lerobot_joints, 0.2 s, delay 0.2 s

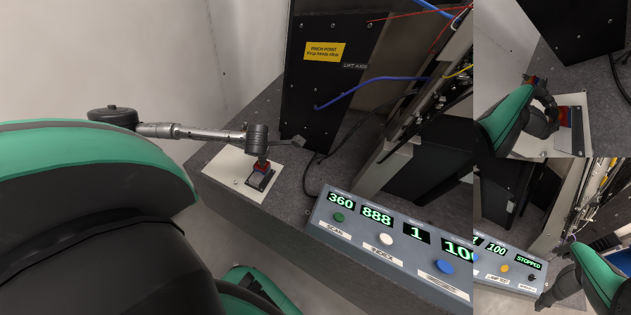R joints 25 120 -17 126 93 -41 36, 455 -360 991, 0 0 -100, 100 0 0, 96, tips 15 -12 123, 21 106 124, 4 106 125, -13 107 122, -28 104 102. L joints 49 75 -61 132 30 -87 98, 434 301 811, 1 0 -100, -77 -64 -1, 23, tips 14 -29 124, 23 -68 125, 5 -67 125, -10 -43 56, -22 -42 51. Torso joints 210. Base. Head 45 41. Camera 130 60 1258, 42 54 -73, 70 -71 -12
{"right_j1.pos": 24.8, "right_j2.pos": 120.0, "right_j3.pos": -17.2, "right_j4.pos": 125.7, "right_j5.pos": 92.7, "right_j6.pos": -41.3, "right_j7.pos": 35.8, "right_grip.pos": 100, "right_thumb_x.pos": 14.9, "right_thumb_y.pos": -12.0, "right_thumb_z.pos": 123.1, "right_index_x.pos": 21.1, "right_index_y.pos": 105.6, "right_index_z.pos": 124.2, "right_middle_x.pos": 3.9, "right_middle_y.pos": 106.3, "right_middle_z.pos": 125.3, "right_ring_x.pos": -12.5, "right_ring_y.pos": 106.7, "right_ring_z.pos": 121.6, "right_little_x.pos": -28.2, "right_little_y.pos": 104.3, "right_little_z.pos": 102.2, "left_j1.pos": 49.2, "left_j2.pos": 74.6, "left_j3.pos": -61.0, "left_j4.pos": 131.5, "left_j5.pos": 30.3, "left_j6.pos": -87.1, "left_j7.pos": 98.4, "left_grip.pos": 24, "left_thumb_x.pos": 14.3, "left_thumb_y.pos": -29.3, "left_thumb_z.pos": 123.7, "left_index_x.pos": 23.1, "left_index_y.pos": -68.0, "left_index_z.pos": 125.0, "left_middle_x.pos": 5.5, "left_middle_y.pos": -67.4, "left_middle_z.pos": 124.6, "left_ring_x.pos": -9.9, "left_ring_y.pos": -43.0, "left_ring_z.pos": 55.7, "left_little_x.pos": -21.7, "left_little_y.pos": -41.7, "left_little_z.pos": 51.0, "t1.pos": 209.9, "forward.pos": 0.0, "left.pos": 0.0, "turn_left.pos": 0.0, "pan.pos": 45.0, "tilt.pos": 40.7}

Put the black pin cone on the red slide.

{"right_j1.pos": 24.8, "right_j2.pos": 120.0, "right_j3.pos": -17.2, "right_j4.pos": 125.7, "right_j5.pos": 92.7, "right_j6.pos": -41.3, "right_j7.pos": 35.8, "right_grip.pos": 100, "right_thumb_x.pos": 14.9, "right_thumb_y.pos": -12.0, "right_thumb_z.pos": 123.1, "right_index_x.pos": 21.1, "right_index_y.pos": 105.6, "right_index_z.pos": 124.3, "right_middle_x.pos": 3.9, "right_middle_y.pos": 106.3, "right_middle_z.pos": 125.3, "right_ring_x.pos": -12.6, "right_ring_y.pos": 106.7, "right_ring_z.pos": 121.6, "right_little_x.pos": -28.2, "right_little_y.pos": 104.3, "right_little_z.pos": 102.2, "left_j1.pos": 47.8, "left_j2.pos": 82.1, "left_j3.pos": -61.2, "left_j4.pos": 133.1, "left_j5.pos": 31.6, "left_j6.pos": -70.8, "left_j7.pos": 85.3, "left_grip.pos": 9, "left_thumb_x.pos": 16.3, "left_thumb_y.pos": -52.3, "left_thumb_z.pos": 115.7, "left_index_x.pos": 21.6, "left_index_y.pos": -55.3, "left_index_z.pos": 121.8, "left_middle_x.pos": 5.4, "left_middle_y.pos": -56.6, "left_middle_z.pos": 120.6, "left_ring_x.pos": -10.1, "left_ring_y.pos": -42.8, "left_ring_z.pos": 55.7, "left_little_x.pos": -21.1, "left_little_y.pos": -41.0, "left_little_z.pos": 51.7, "t1.pos": 210.0, "forward.pos": 0.0, "left.pos": -0.1, "turn_left.pos": 0.0, "pan.pos": 44.9, "tilt.pos": 40.7}
